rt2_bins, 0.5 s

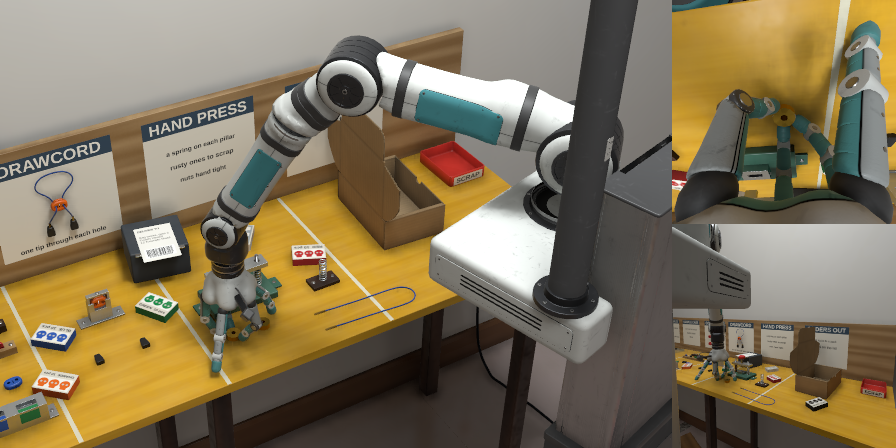R 580 273 17, 0 0 -100, 97 26 0, 22, tips 0 -22 145, 100 -32 140, 11 15 147, -10 13 146, -89 -29 145. Base. Camera -624 1204 1370, 57 -57 -59, -71 -71 0

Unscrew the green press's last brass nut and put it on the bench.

0 128 128 128 128 128 128 204 128 121 129 130 127 126 132 133 129 124 133 129 124 126 126 128 128 128
